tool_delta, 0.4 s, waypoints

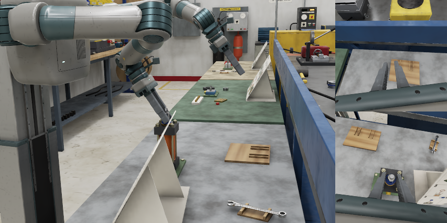R -12 362 1419, 53 84 -12, -22 0 -98, 32. L 293 228 1644, 58 82 -1, -1 0 -100, 20. Base. Camera 561, -1 23 97, 100 3 0

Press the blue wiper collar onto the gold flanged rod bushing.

R493500509500500500468 L500500500 B500500500
